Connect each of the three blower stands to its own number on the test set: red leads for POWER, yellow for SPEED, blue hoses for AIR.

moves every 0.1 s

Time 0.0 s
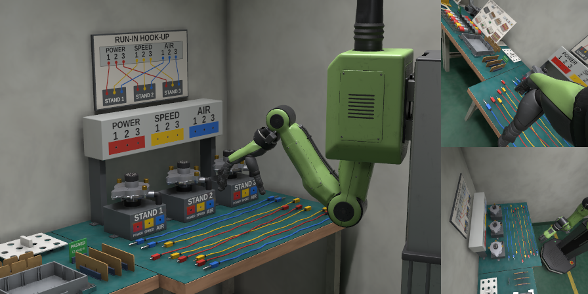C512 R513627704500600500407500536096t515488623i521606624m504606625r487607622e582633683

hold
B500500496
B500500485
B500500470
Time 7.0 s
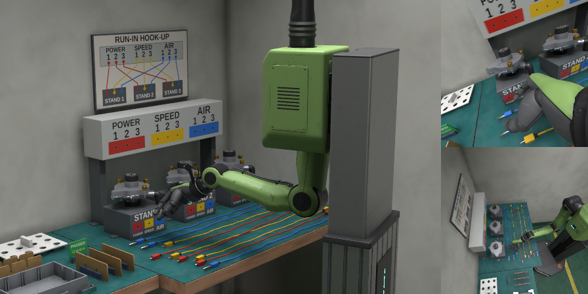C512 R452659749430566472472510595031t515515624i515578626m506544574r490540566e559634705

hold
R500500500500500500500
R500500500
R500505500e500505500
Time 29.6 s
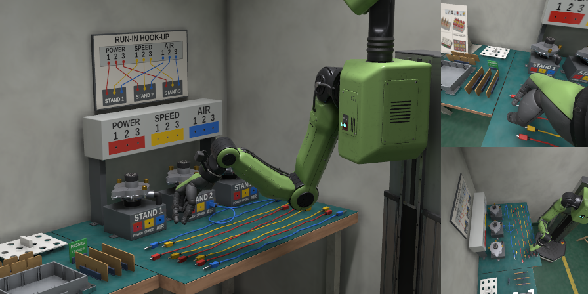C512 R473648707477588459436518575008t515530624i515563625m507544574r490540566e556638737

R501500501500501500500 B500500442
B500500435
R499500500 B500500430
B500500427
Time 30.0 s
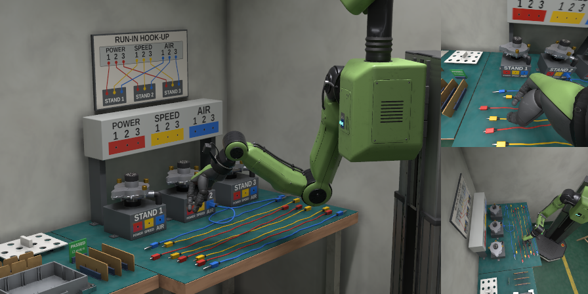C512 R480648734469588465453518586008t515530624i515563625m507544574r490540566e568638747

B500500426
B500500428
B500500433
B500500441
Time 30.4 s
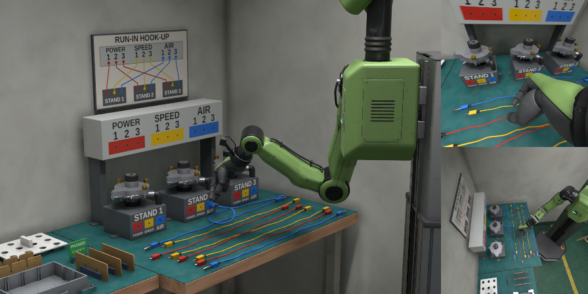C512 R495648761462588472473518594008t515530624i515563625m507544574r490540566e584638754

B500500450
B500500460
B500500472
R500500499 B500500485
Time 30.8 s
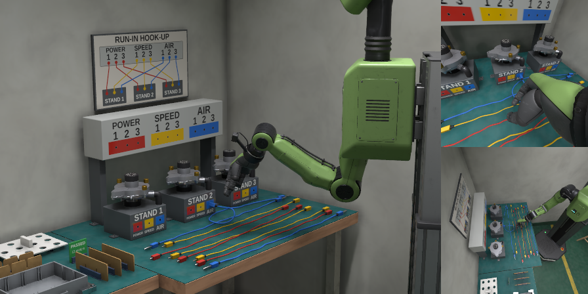C512 R504648773459588476483518597008t515530624i515563625m507544574r490540566e593638757

R499500499500499500500
hold
R499499500500500500500
R500499500
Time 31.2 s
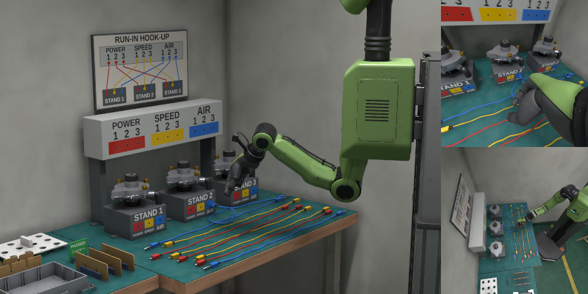C512 R504648773459588476483518597008t515530624i515563625m507544574r490540566e594638757

hold
hold
R495501497499499500500
R488503494499497501500
R480506491499493502500
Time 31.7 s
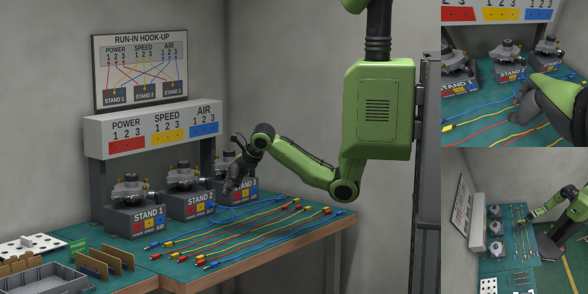C512 R502649771459588475481519596008t515530624i515563625m507544574r490540566e592638755

R472509488500489502500
R463511484503484503500
R456514480505479504500
R452517477507477506500
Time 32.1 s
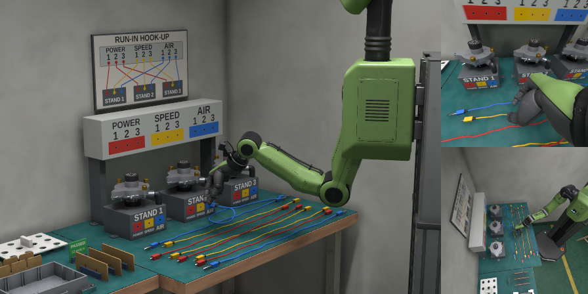C512 R486654764463587468458514590008t515530624i515563625m507544574r490540566e582639747

R450519476509477507500
R452521476509480506500
R456523478508484505500
R465524483504490504500
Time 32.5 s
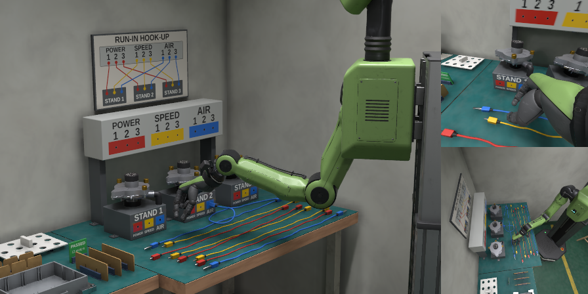C512 R466663754465588468432499573008t515530624i515563625m507544574r490540566e571638737

R476523488501495502500
R487518493
R494513498499500500500
R498508499
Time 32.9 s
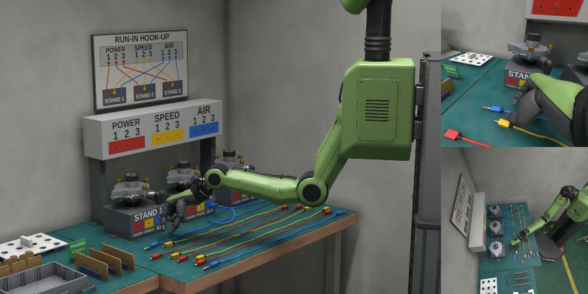C512 R458671750465588467429499570008t515530624i515563625m507544574r490540566e566636735

hold
hold
hold
R498501499
R495503497499500501500
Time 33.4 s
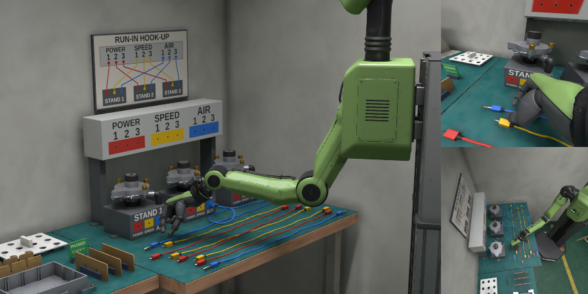C512 R458672749465588466429499570008t515530624i515563625m507544574r490540566e565636735

R490505493
R487507491498500502500
R486510491498500501500
R488512492498500501500
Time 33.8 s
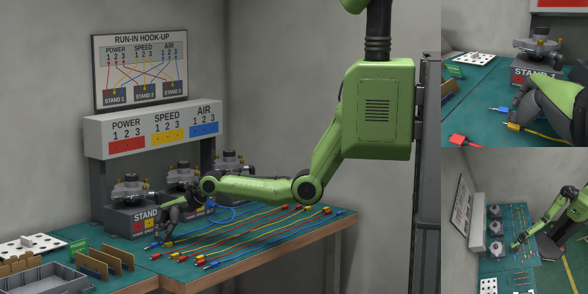C512 R454675746464586464429499570008t515530624i515563625m507544574r490540566e561634733

R492510494
R497507497
R499503499500500500500
hold
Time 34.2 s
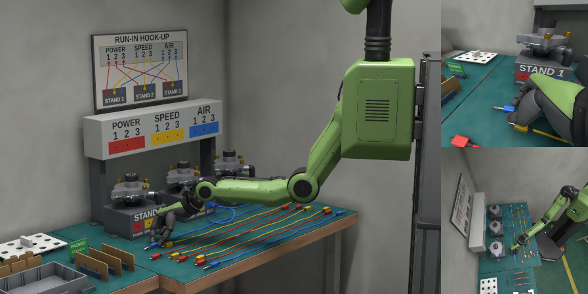C512 R451679744463585463428500570008t515530624i515563625m507544574r490540566e559632733

hold
Rt500504500i500497500
Rt500505500i500496500
Rt500505500i500496500
Rt500505500i500495500
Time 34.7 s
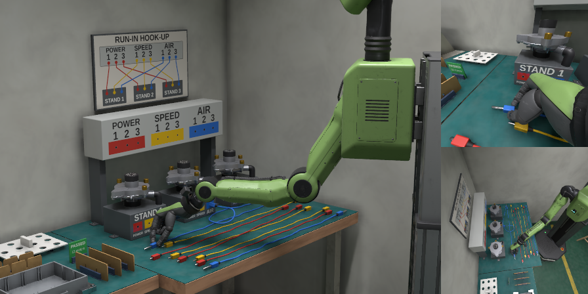C512 R451679744463585463428500570003t515534625i516560626m507544574r490540566e559632733

Rt501505498i501495498
Rt502515494i503485494m500500497r500500498
Rt503525489i505476489r500500497
Rt503527488i505475488m500500497r500500497
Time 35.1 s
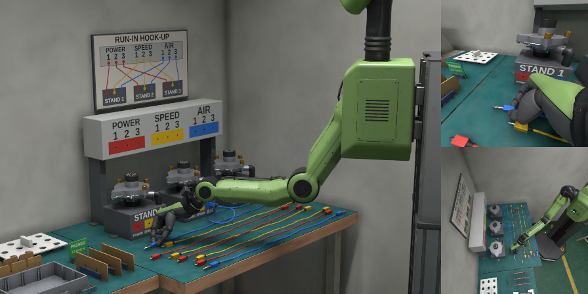C512 R451679744463585463428500570000t515536624i516558625m507544572r490540564e559632733

Rm500500497r500500497
Rm500500497r500500497
R500499500i505475488m500500497r500500497
R501494501m500500497r500500497
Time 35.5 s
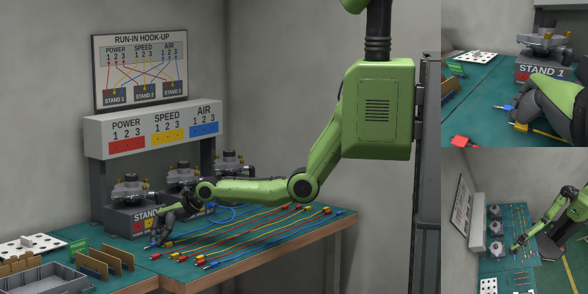C512 R451679744463585463428500570000t515536624i516558625m507544569r490540560e559632733

R502487502
R504479504498502500500m500500497r500501498
R506472505496505500500
R508474506490511499500m500500497r500501498
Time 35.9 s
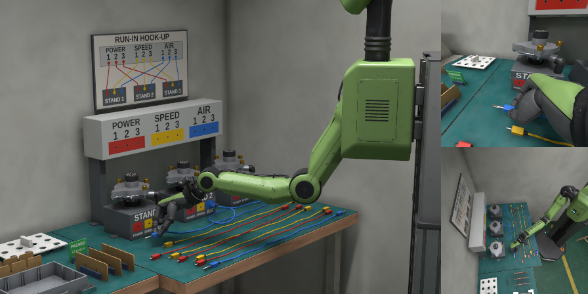C512 R452670746462584462431502573000t515536624i516558625m507544565r490541557e561633733

R509481506485516499500
R510486506482519498500
R511490506481521498500m500501499r499502499
R512493506482521498500
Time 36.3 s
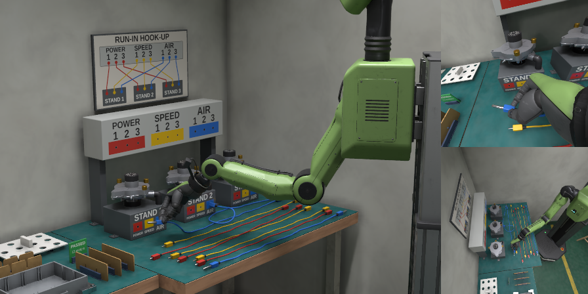C512 R456662748452574453454524586000t515536624i516558625m507545563r490542556e563635735

R513495506483521498500
R514498506483522498500
R514500507483522497500
R514502507484523497500
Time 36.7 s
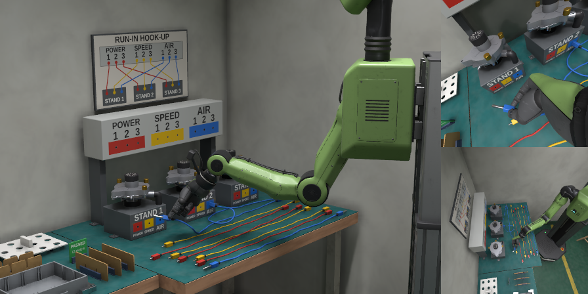C512 R462661751438563453485549586000t515536624i516558625m507545563r489544555e566636736

R514503507484523497500
R513505507485523497500
R511506507486523498500
R510508508486524497500
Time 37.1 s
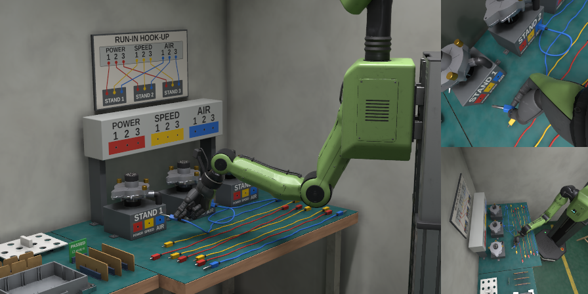C512 R467663755426556464516567572000t515536624i516558625m507545563r489544555e569637737

R508509509486525497500
R504510511488524497500
R499512514490522498500
R491513518494516498500
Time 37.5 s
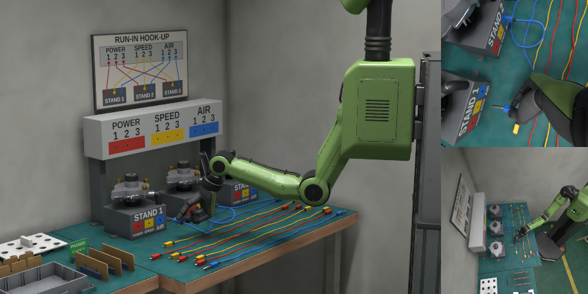C512 R468667760418554482541578548000t515536624i516558625m507545563r489544555e567636739

R486512520498509499500
R485507517500504500500
R489503512501502500500
R495501506
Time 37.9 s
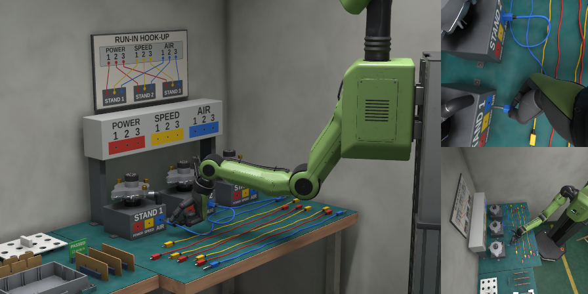C512 R463671767417555488546578542000t515536624i516558625m507545563r489544555e561632742

R499500502
hold
hold
R500500502
R500500503500501500500
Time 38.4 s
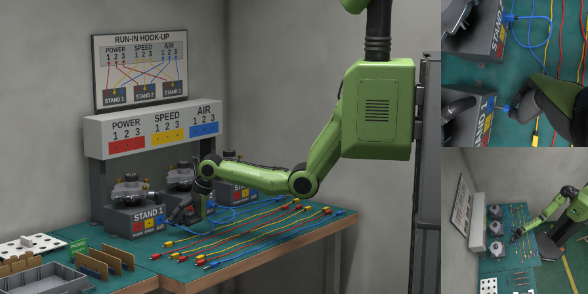C512 R462671769417555489546578543000t515536624i516558625m507545563r489544555e561632743

R499500504
R497500504
R496500503500500500500
R496499503
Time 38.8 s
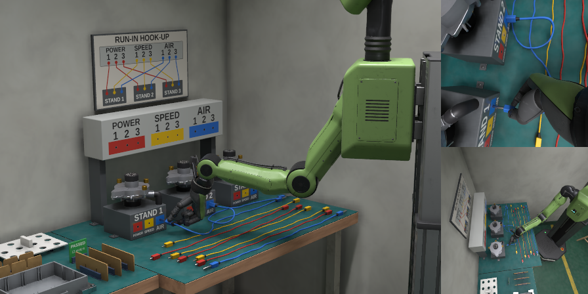C512 R461671770417555490546578542000t515537624i516558625m507545563r489544555e559631743

hold
R499499501500500500500
hold
R500500500
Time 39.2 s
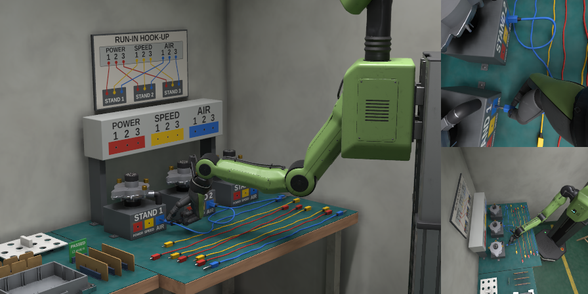C512 R460671771417555490547578542000t516536624i516558625m507545563r489544555e559630744

R500500500i505473487
R498499502t503527488i506472486
R495498504501500500500
R493498506
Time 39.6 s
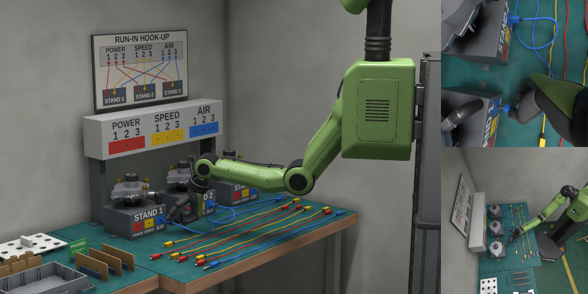C512 R459671772417556490547577543000t515537624i516558625m507545563r489544555e558630744

R492498506
R492498506
R494498505
hold
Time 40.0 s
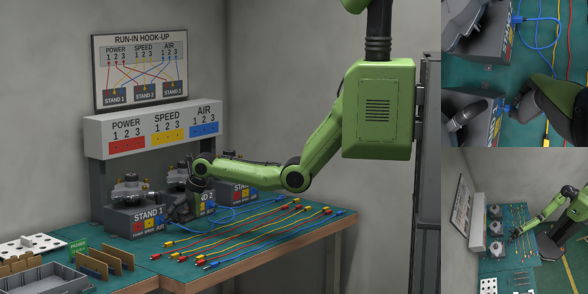C512 R458671773418556490547577543000t515537624i516558625m507545563r489544555e555628745

hold
R497499504502498502500t503521491i504478490
R499500504504496504500t501507498i501492498
R501500501t500499500i500501500
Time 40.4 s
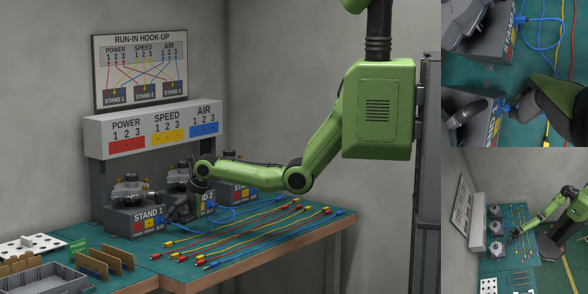C512 R458671773416554489543577547002t515536624i516559625m507545563r489544555e557629745

R503501497501499502500t500498500i499502500
R505502493499500501500t500497500i499503500
R507501491499500501500
Ri500502500
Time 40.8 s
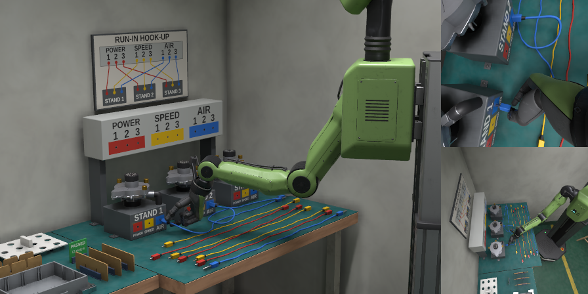C512 R460671771416552488542578546006t515533624i515562625m507545563r489544555e560631744

R501500498t500498500m500498503r500498504
Rm500499504r500499505
Rm499499507r500499505
Rt501503500i500496500m499500509r501498507
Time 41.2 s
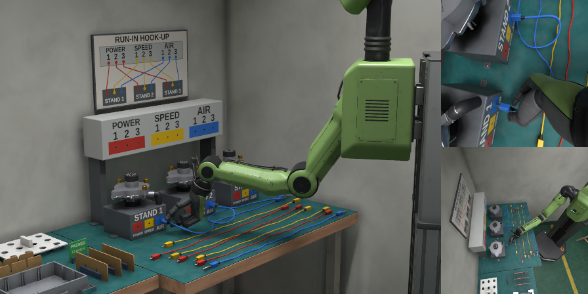C512 R460671770416552488542578546007t514531624i516563625m506544569r489542561e560631744

Rt501504500r501498506
Ri500495500m500500504
Rt500503500i500495500
Rt500503500i501495500
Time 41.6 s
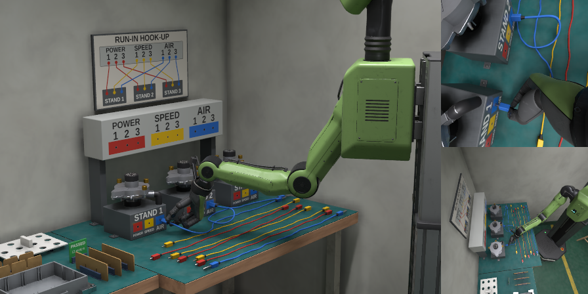C512 R460671770416552488542578546000t515535624i516557626m506544574r490540566e560631743

Rt500503500i501495500
Rt500503500i500498500
R500500500t500503500i500500499
Rt500505498i501491497
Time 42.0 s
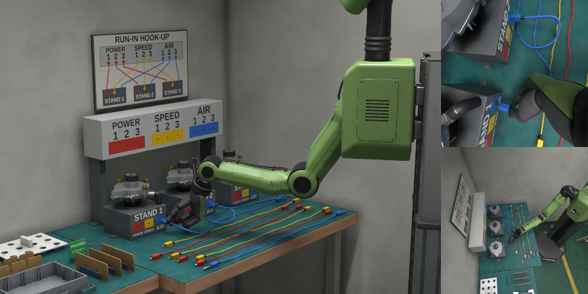C512 R460671770416552488542578546000t515538624i516556626m506544574r490540566e560632743

Rt501511496i503484495m500500497r500500498
Rt501506498i502490497r500500497
Rm500500497
Rt500506498m500500498r500501498
R498500501m500500498r500501498
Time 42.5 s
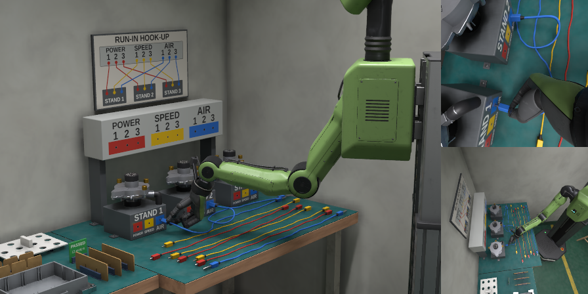C512 R460672770416552488542578546000t516538624i517553625m506544571r490541563e561632743

R496499502
R495498504
R493497506501500500500
R491496507
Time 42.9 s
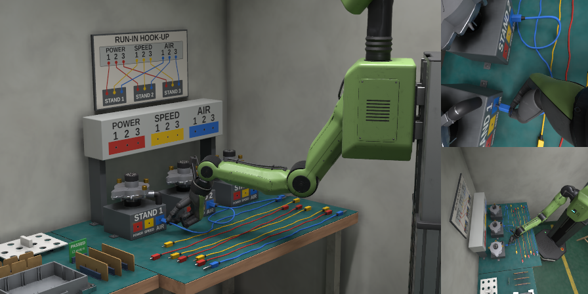C512 R460671771416553488543578546000t514538624i516554625m506544570r490541561e559631744

R490496508r500500501
R489496509m500500501
R489496508501500501500
R490496507
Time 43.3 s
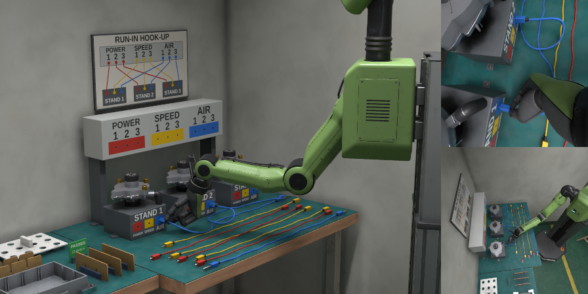C512 R458671773417554488543577547000t514539623i516554626m506544570r490541562e557629745

R491496506
R491496506
R490497507
R490497508
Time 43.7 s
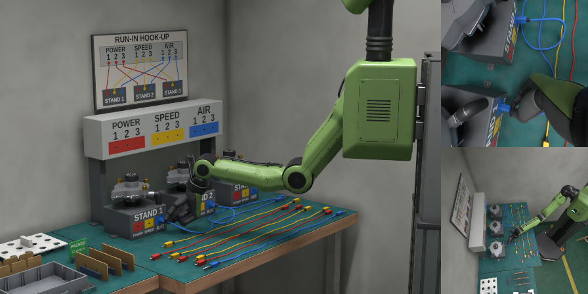C512 R458671773417554488544577547000t514539623i516555626m506544570r490541562e556629745

R489497508
hold
R490497507
R492498505
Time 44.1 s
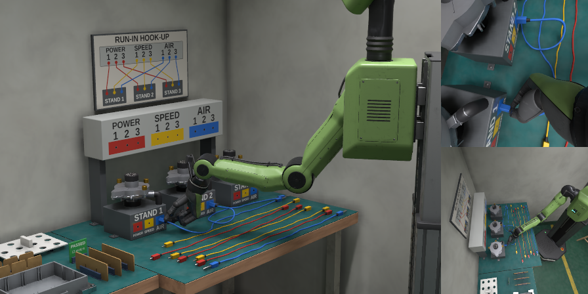C512 R458671773417554488544577547000t514539623i516554626m506544570r490541562e556628745

R495500502
R497501500500500502500
R499501499
hold
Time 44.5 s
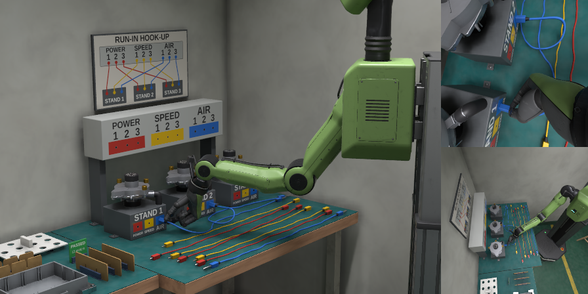C512 R458671773416553489543577547000t515539623i517554625m506544570r490541562e558630745

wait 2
R498500500t501504499i501493498r500499501
Rt500498500i499500499m500500502r500499502
Rt500493501i499508500m500500503r500499503
Rt500491501i499510500m500500503
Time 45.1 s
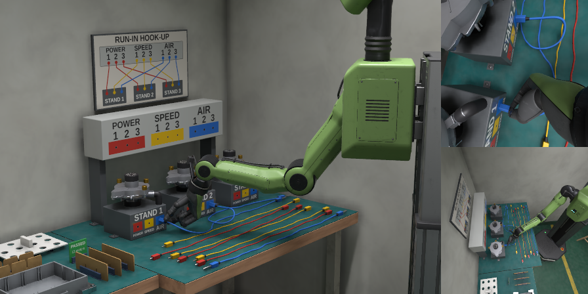C512 R458671773416553488542578547000t515537624i516555625m506544572r490540564e558630745

Rt500492501i499510500m500500502
Rt500496500r500500501
Ri499502500
hold
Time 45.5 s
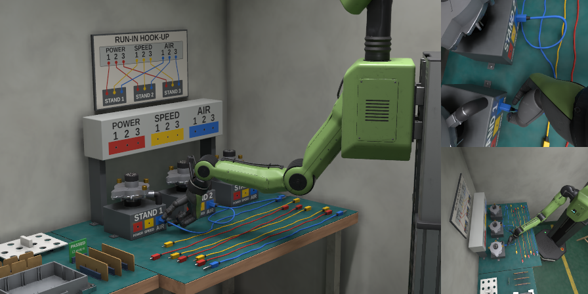C512 R457671773416553488542578547010t515529624i515565625m506544574r490540566e558630745

R502499500
R506497500
R511492499501500500500
R517487497502499500500
